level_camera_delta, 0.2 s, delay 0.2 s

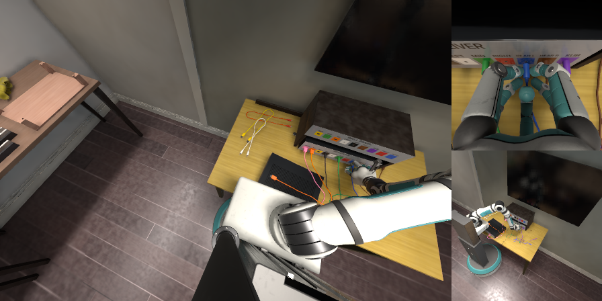R 731 827 271, 25 70 67, 35 58 -73, 23, tips 0 -22 147, 21 -7 147, 9 13 146, 12 -17 93, -15 -5 146. Base. Camera 1638, 0 91 42, 100 0 0

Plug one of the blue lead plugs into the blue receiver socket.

R500500501500500500493t500500500i500500500m487482486r500500501l521508487 B500500500
